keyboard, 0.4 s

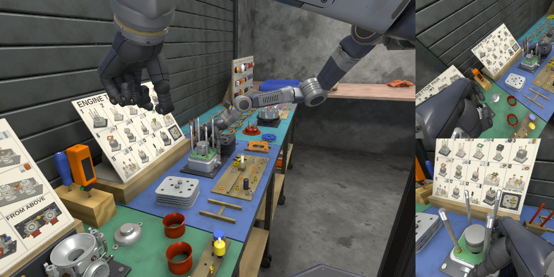R -22 394 864, -22 85 -49, -91 0 41, 70, tips 15 -10 124, 15 107 123, 6 44 73, -10 40 65, -22 39 58. L -89 101 364, 12 98 13, 72 0 -70, 8, tips 17 -31 106, 18 -63 107, 7 -44 74, -10 -40 66, -22 -39 59. Base. Camera 457, -1 37 93, 100 4 0

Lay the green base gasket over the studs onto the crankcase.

R> r17 middle 0 0 1 L> x1
